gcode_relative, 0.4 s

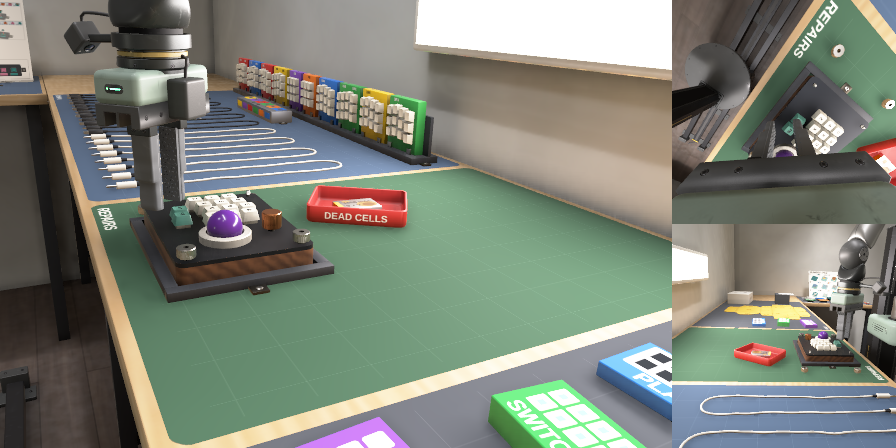R 261 -340 63, 0 0 -100, 69 -72 0, 25. Base. Camera -315 -247 235, 84 -42 -34, -43 -90 3

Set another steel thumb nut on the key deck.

G91 G1 X75.3 Y1.2 Z0.1 A0.0 B0.3 C48.2 S25.2
